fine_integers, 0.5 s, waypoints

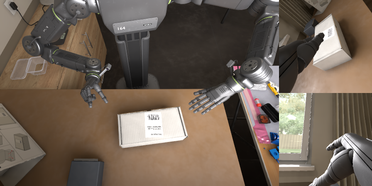R 421 -200 1035, 89 32 -31, 44 -49 76, 55, tips 12 -7 104, 12 85 105, 6 37 62, -8 34 55, -18 33 50. L 473 239 985, 1 -7 -100, -23 97 -7, 25, tips 47 -87 62, 22 -120 81, 4 -129 86, -15 -122 82, -34 -103 72. Base. Camera 676 -62 1560, -45 5 -89, 17 98 -3
42137,-20027,103503,18570,13614,16064,5541,1206,-700,10425,1224,8507,10509,552,3694,6199,-844,3395,5539,-1818,3328,4974,47276,23853,98544,-3602,31128,-1116,2472,4678,-8714,6219,2221,-12019,8127,356,-12872,8579,-1505,-12181,8177,-3365,-10274,7246,0,0,0

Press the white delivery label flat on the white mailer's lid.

42165,-20036,103486,18574,13609,16053,5520,1214,-687,10430,1229,8502,10517,551,3702,6200,-851,3415,5565,-1788,3339,4939,47511,25092,99007,-3590,31155,-1101,2489,4683,-8710,6221,2239,-12045,8055,404,-12810,8545,-1499,-12234,8124,-3383,-10345,7208,4,4,2
